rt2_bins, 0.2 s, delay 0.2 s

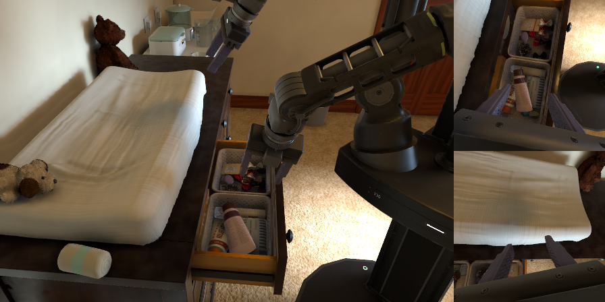R 258 -612 397, 24 -50 -83, -54 -78 31, 62. L 379 -272 243, -11 -36 -93, -67 71 -20, 73. Camera 852 166 746, -53 -63 -56, -77 64 0

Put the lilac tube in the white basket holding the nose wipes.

1 128 128 128 128 128 128 111 128 128 128 128 128 128 85
